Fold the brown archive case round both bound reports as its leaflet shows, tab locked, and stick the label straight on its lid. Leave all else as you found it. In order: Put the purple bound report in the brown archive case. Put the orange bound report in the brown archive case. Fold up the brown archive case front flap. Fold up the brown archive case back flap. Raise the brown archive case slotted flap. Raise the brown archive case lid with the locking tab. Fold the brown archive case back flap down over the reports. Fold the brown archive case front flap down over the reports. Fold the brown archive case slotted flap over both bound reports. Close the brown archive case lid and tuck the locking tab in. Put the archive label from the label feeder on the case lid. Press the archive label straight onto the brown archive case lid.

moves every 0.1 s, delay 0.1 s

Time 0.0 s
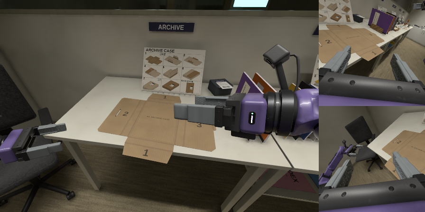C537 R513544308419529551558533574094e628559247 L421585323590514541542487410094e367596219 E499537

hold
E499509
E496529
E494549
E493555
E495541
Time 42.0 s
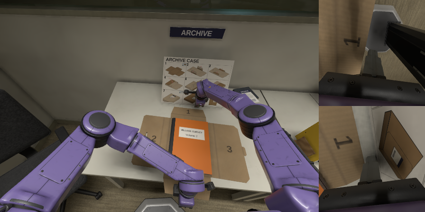C550 R561677394506597522510478597000e572589307 L521677264495598483490483402000e452590301 E498550

R500506497 L500506503
R499504495 L501502504
R499504492 L501500506
R498504491 L501499505
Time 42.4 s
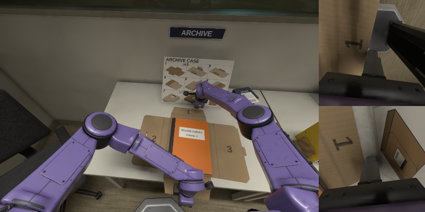C550 R561678394506597523511477597000e574589307 L522679266495598483490483402000e452591301 E498550

L501499504
R499502494 L500497502
R499500496499500501500 L500495502
R499499497499499504500 L500495502500499496500
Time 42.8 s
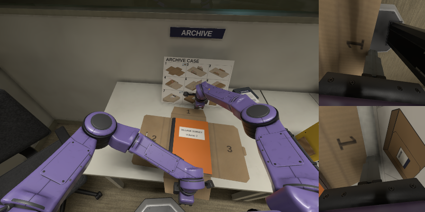C550 R560678392506597523511476597000e576588306 L522678266495598483489482402000e452590301 E498550

R499499497499498508500 L500496502500499492500
R499498497500497512500 L501497502499498488500
R499498496501496515500 L501497502499497485500
R499497496501497517500 L501497503499497483500
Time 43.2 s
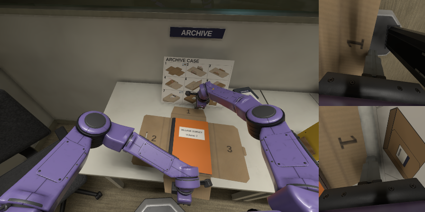C550 R560677392494597524511477597000e581588305 L522677266506598481489482402000e445592302 E498550

R499497496501498517500 L501497504499499482500
R499497496501501517500 L501496504498502482500
R499497497502503517500 L500496504498504484500
R499498497501503512500 L500497504499504488500
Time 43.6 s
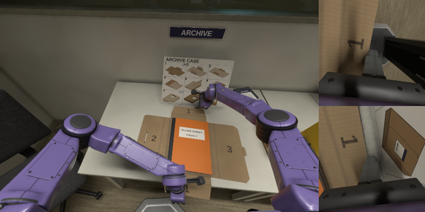C550 R561676392476593527516477596000e588590302 L522676266526594478484482403000e432595302 E498550

hold
hold
hold
R499494496497500501500 L500494504500500500500
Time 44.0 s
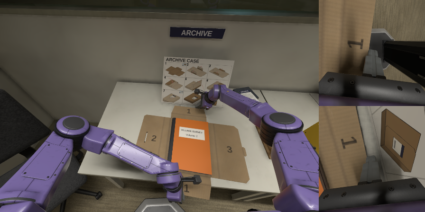C550 R561675392472592528519476595000e589591301 L522675267530592477481482404000e429596302 E498550

R499487494495500502500 L500486506499500500500
R498478488 L501477512
R497472481 L502471519
R495470472 L504470528
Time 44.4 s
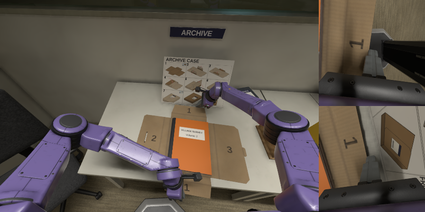C550 R561669389470592525519480596000e594586300 L522669269530592475481480404000e428592302 E498550

R494473465 L506472535
R493480460497499501500 L507479540503499499500
R493486458495498501500 L507485542505498499500
R493493457493498502500 L507492542507498499500
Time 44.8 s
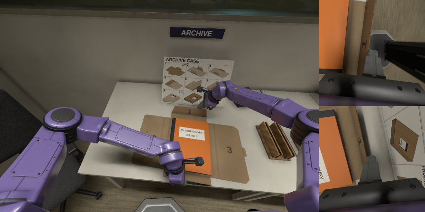C550 R558661377470593523519482597000e606579293 L524661282531593478482483403000e427586304 E498550

R493499458491499502500 L506499540508499499500
R493506462491500502500 L506506538508500498500
R494512465490500502500 L505512535509500498500
R495516470490500502500 L504516530509500498500
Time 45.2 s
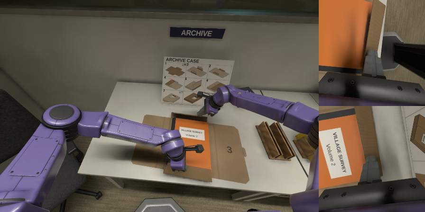C550 R556662364468594514518492598000e610577289 L526662295532594486482492402000e428585304 E498550

R496518475491500502500 L503518525509500499500
R497517481494500501500 L503517519
R498514486 L502514514
R499509491 L501509508
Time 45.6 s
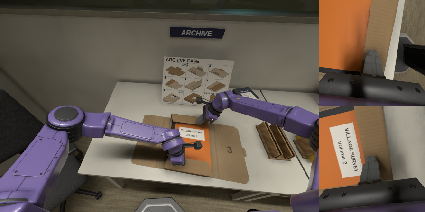C550 R555668356466594507518500598000e611579288 L527668302533594493482500402000e430587304 E498550

R500501497 L499501503
R504478506499501499500 L496477495500498500500
R510457513499505499500 L490455491500494501500
R522453511498514497500 L479453502500485503500
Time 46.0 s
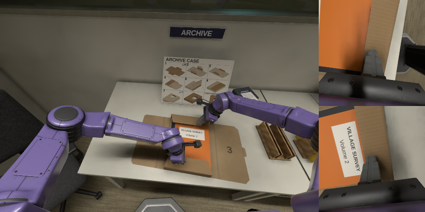C550 R556662357467594506520500598000e612576287 L526662302533594494485500401000e428583304 E498550

R534464501497523495500 L467465517499476506500
R544480493496530494500 L459481531498469507500
R547491489496532493500 L457491537497467508500
R547497487495533493500 L456496540497466508500e476493494
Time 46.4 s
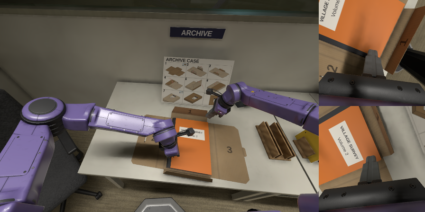C550 R569653356476596512549502587000e618571280 L514653310527596503517498401000e418576303 E498550

R546498486495533493500 L455498541498466508500e479494494
R546500484495533493500 L455499541498466508500e480494494
R547502481495533493500 L454502542498466508500e485495495
R547505478495533493500 L453505543498467508500e489497496
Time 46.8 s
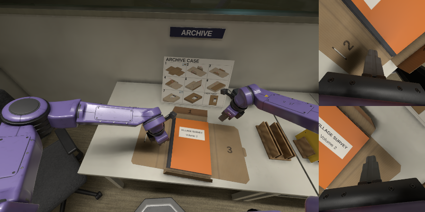C550 R586653351489598513579501561000e623570271 L498652324516598508555498416000e412574301 E498550

R547508476496532493500 L452508545498467508500e492499497
R547511473495532493500 L451511546498467508500e495503498
R546514470495532493500 L450514547498466508500
R547516468495533493500 L450516547498466508500
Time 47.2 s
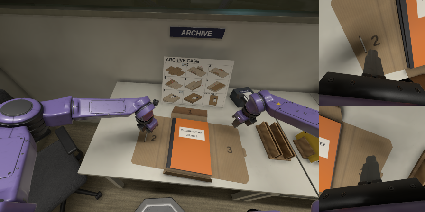C550 R602656342501600510597497526000e627572262 L481656340503600509583503445000e409575300 E498550

R545521469496532494500 L452520545498468508500
R537535474496526495500 L461534537499474507500
R527547481497519496500 L472547527499481505500
R516539489498511497500 L484540515500489503500
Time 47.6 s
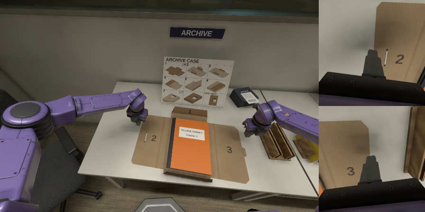C550 R615667333509600503599491493000e629574258 L467666354492599506596509475000e412580301 E498550

R507521495 L493523507
hold
hold
hold
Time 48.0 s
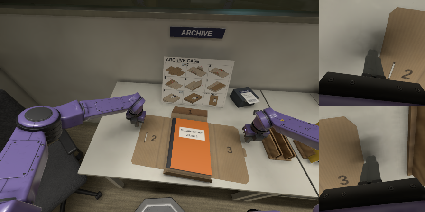C550 R617672331511599502599490489000e628575260 L465672356490599506597511479000e414583301 E498550

hold
hold
R499500501
L500500500
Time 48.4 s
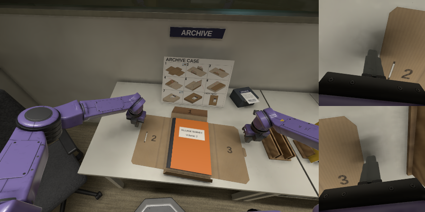C550 R617672331511599502599490489000e628575259 L465672356490599506597511479000e414583301 E498550

R499499500
hold
hold
R499507498496501500500e496505507 L501507502496500501500
R498514497493502501500e495505514 L503514503493501501500
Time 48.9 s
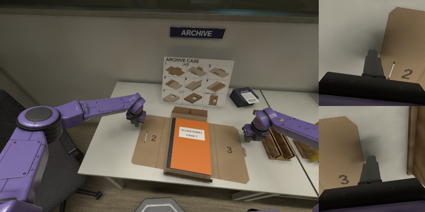C550 R617672331511599502599490489000e628575260 L465672356490599506597511479000e414584301 E498550

R496518497493502501500 L504518503493501501500
R497517500 L505517502
R497511500 L503511500
R497505499 L503506498
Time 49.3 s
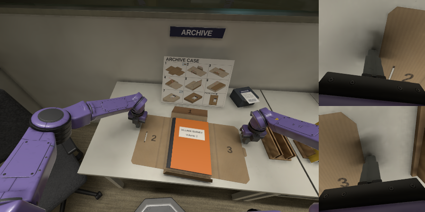C550 R616677330510599495599490488000e626576264 L467677357489599499597510477000e420587302 E498550

R495503499 L504503498
R492503500 L507503498
R492503500 L508503498
R493503501 L507502498
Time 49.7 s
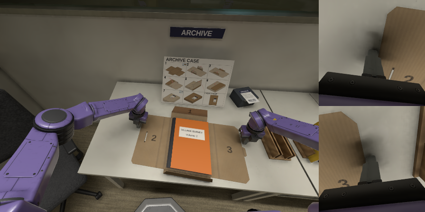C550 R615678331510599496599489487000e626576266 L468678357489599500597511478000e422588303 E498550

R496501501 L505500499
R497499501 L503498499
R498498500503499500500 L502498500503501499500
R498497500508499500500 L502497500508501498500
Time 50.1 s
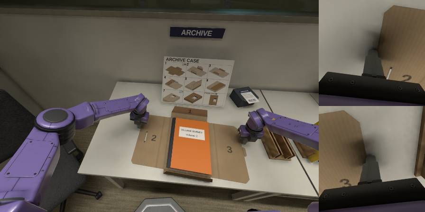C550 R614677331510599495599489487000e626576265 L468677356489599499597511478000e421587303 E498550

R498497500513498499500 L502497499512502497500
R497496500516498499500 L502496499515502496500
R496496500517499498500 L503496499516501495500
R496496501517500498500 L503496499517500495500
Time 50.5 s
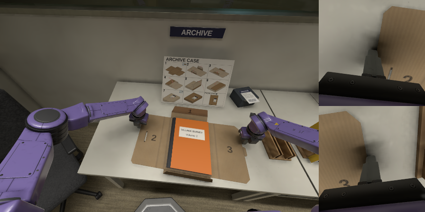C550 R614677331513599510599489487000e629577257 L468677357491599514597512478000e414586301 E498550

R496496501517503498500 L504496498517497496500
R496495500516505499500 L504495498516495496500
R496496500512504500500 L504496498511495497500
hold
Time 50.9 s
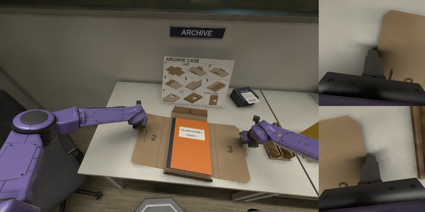C550 R614676331517595528597488481000e631577249 L468676357494594532598512485000e408585299 E498550

hold
hold
hold
R494481500 L505483498
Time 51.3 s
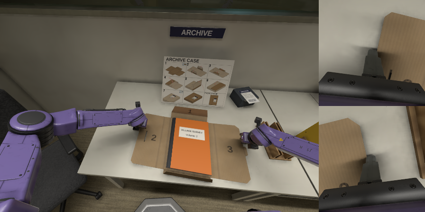C550 R614675331517593531597489479000e631577249 L468675356494593535598512487000e408585299 E498550

R490464500 L508467497
R481449502 L516453495
R472445504501500501500 L525450494
R461447506501500503500 L537451492500501497500
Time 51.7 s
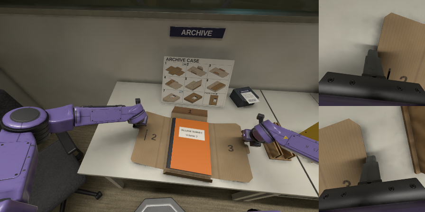C550 R611663331517594531597489479000e631577244 L471664356494593535598512487000e408578300 E498550

R451452509501500505500 L547456491500501494500
R440462511502500508500 L557464490499500492500
R431472513502500509500 L565473489499500490500
R425485514502499507500 L568486489499501492500
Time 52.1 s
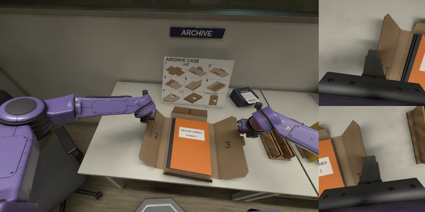C550 R594647334512594532598495479000e631575250 L487650353500594535599506486000e415573303 E498550

R426496514501498504500 L560495490
R434507511e481492556 L519500496499501494500
R449513508e483499545 L474503504499500490500
R487505501e495503509 L441509510498499483500
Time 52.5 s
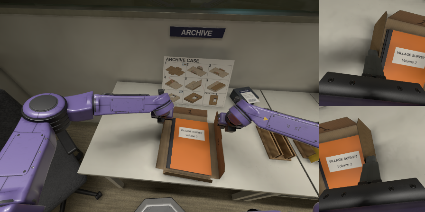C550 R570647338507594533598499481000e624571268 L501647350507594533599498485000e418575303 E498550

R524494495501500501500 L430515509497500477500
R553490490501500505500 L432516501498501475500
R564495488502501510500 L438512489500502475512
R566503487502501514500 L454503468501501476500
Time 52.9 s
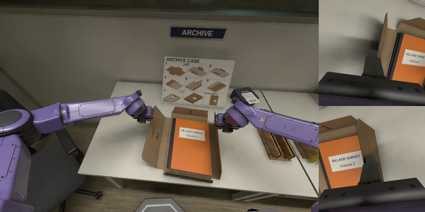C550 R578646337504594534598502481000e630574253 L480653352531590530595472485000e392584289 E498550

R564507488502500514500 L468496448501499476523
R560505485500498511500 L483495433500498476500
R553500479498497506530 L492498429500498478500
R530494464496497502500 L499499448500499485500
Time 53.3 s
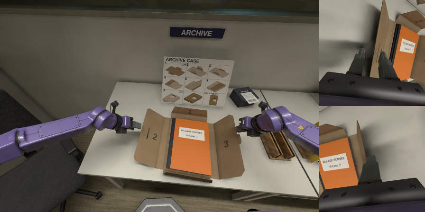C550 R600648332490593535597518481000e632578234 L468652335555577532583447485034e373586266 E498550

R505491454495498500500
R492493462 L501500492499500497500
hold
R497499494
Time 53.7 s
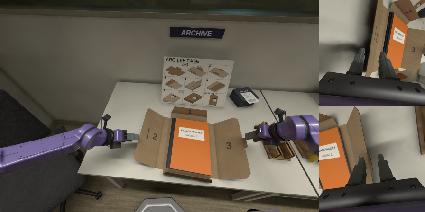C550 R603645319488594531597518483030e630580222 L468652325562571532578439486034e370586261 E498550

R499500499 L501501500
hold
hold
hold
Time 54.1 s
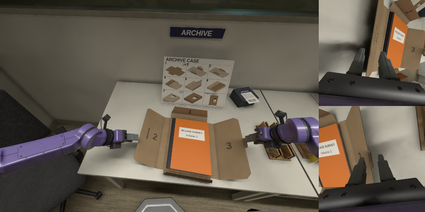C550 R602645318488595530597517483030e630580221 L468652325562571532578438486034e370586260 E498550

hold
hold
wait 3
R500500499
L499500499
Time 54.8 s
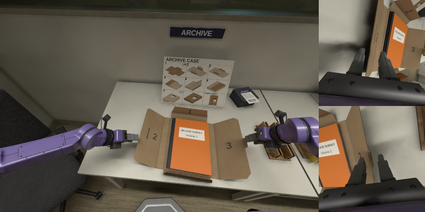C550 R602645318488595530597517483030e630580221 L468652325562571532578438486034e370586260 E498550

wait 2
L500500500
hold
L500501500500500499500
L499507498498501493500
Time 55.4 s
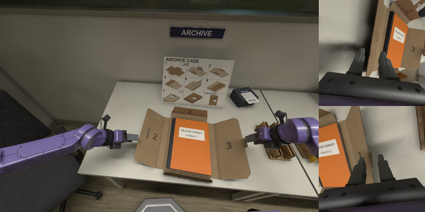C550 R602645318488595530597517483030e630580221 L468652325562571532578438486034e370586260 E498550

R499500500500500500497 L498513498497500487495
R496505500 L501516498498500488500
R493510500 L507514499500499492495
R491515500500500500497 L514513498e505512506
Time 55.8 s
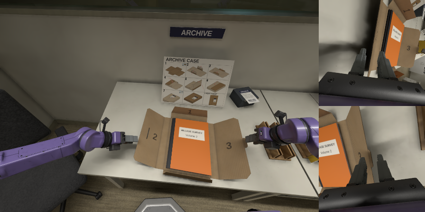C550 R602646318488595530597517483027e630580222 L468656324570564530570429488024e370588259 E498550

R492515500 L515512498
R494511500 L511508498
R497505500500500500476 L505503499500500501476
hold
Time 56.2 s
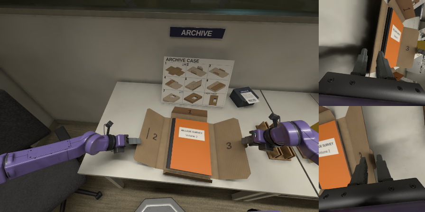C550 R599650318488595530597517483010e630579223 L472660323571563531568428488010e371591261 E498550

hold
hold
R500501499499500499500 L500500499
R502503499498500492500 L506491498501501506500
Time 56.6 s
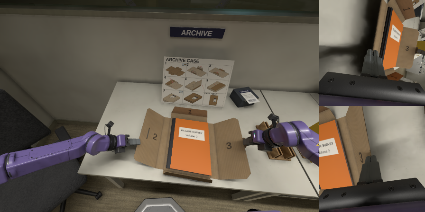C550 R599650318488595530597517483000e630579224 L473659323572563531568428488001e371591261 E498550

R504506499497500485500 L514481496502501512500
R507510499496500476500 L525469495503501520500
R509512499494500470500 L534462494504501525500
R509514499494500466500 L544460493505501528500
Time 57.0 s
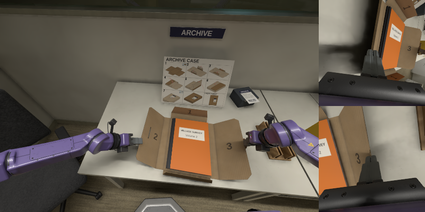C550 R601653318507596527598497483000e631577231 L479652322562572532578439487000e375589269 E498550

R509515499494500466500 L553463492505500529500
R508517499494500466500 L560470491505500529500
R508518499493500466500 L565478490505500529500
R506518499494500467500 L567488488505500529500
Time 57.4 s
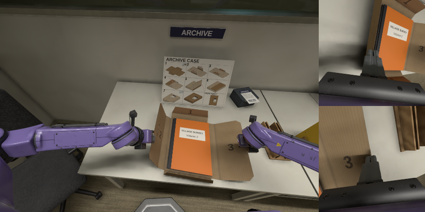C550 R605658317546586520589456484000e630577252 L496641319534587537594471484002e400582295 E498550

R504517499494500470500 L567497488505500528500
R502515499495500475500e476511554 L562506488505500525500
R501510499496501481500 L554511490505500522500
R498500499497501489500 L542513492504500517500
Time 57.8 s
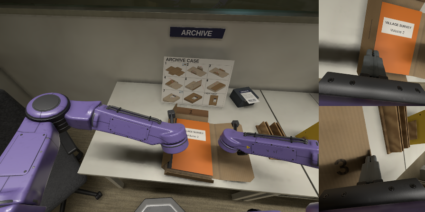C550 R606663317574565516567427488000e622580272 L518641315502591542598505483004e440572305 E498550

R494488500 L530511494503500512500
R485471501499501498500 L508503497502500504500
R475457503499501497500 L487494501500500496510
R462447506498501494500 L464487505499500489508
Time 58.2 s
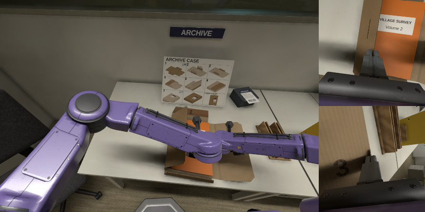C550 R603658317579559515561421489000e619577277 L526643314489589545596521483005e451570304 E498550

R450444508498500493500 L448485509498500486509
R442449510498500492500e448457552 L439487511498500486500e409506498
R439458510498500491500e434454553 L436490511498500488500
R442469510499500490500e425458548 L441490510498500489500
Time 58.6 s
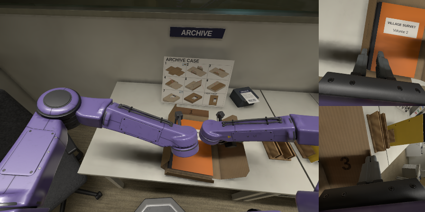C550 R587641320583554513555417491000e605564293 L510639317503590542598505482024e423571304 E498550

R447478508499500491500e427468537 L446490507498500491485
R464487505e447480522 L446499501500501495500
R482494502500499497518e472491510 L445514494502503498500
L460530486507510498500
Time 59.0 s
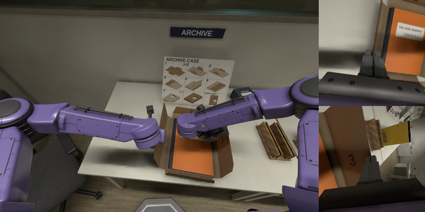C550 R571634323588546511547412492000e586556302 L490637319512590541598495482007e398573294 E498550

R500499502500498500510 L481539480511518495500
R498498515497493505500 L499541475514524493500
R496498530494486510495 L509538474515526492516
R496500537491480515500 L514529473516527493500
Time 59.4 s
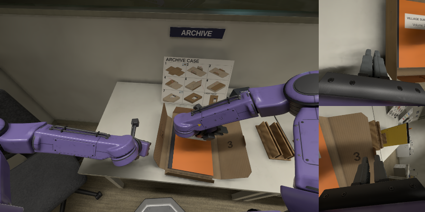C550 R570633326586548515549413495012e588555302 L483650313527583549592493461007e387582285 E498550

R498504535490476518500 L518521472517527494528
R499507532489475520500 L521513472518527495500
R499508529489474520496 L523510471518527496540
R498508529489474520500 L529508470518527496540
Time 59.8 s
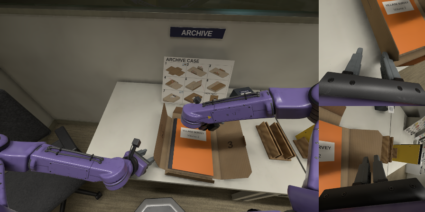C550 R569635338568567529564426521006e602558294 L489657303549570552574498433058e384589281 E498550

R498508528489474520500 L532508470516525496521
R497508528489474520500 L525506478512518497500
R497509528488474520494 L514503489
R496510529488474520500
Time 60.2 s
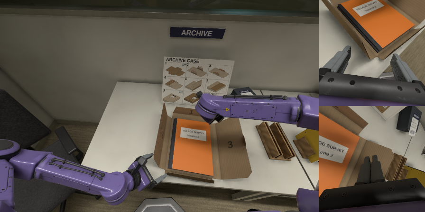C550 R568637348540585535568447550000e613564285 L498660294565559548554509416094e386595281 E498550

R495511530488474521500
R494512531489474521500
R493514533489475521500
R492516534489475521500
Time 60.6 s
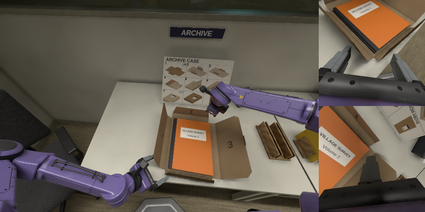C550 R566641358509595529558472576000e616568282 L499660294566558548553510416094e386595281 E498550

R491518536489475521500
R490519537489475520500
R489522537490475520500
R487533532491478518500
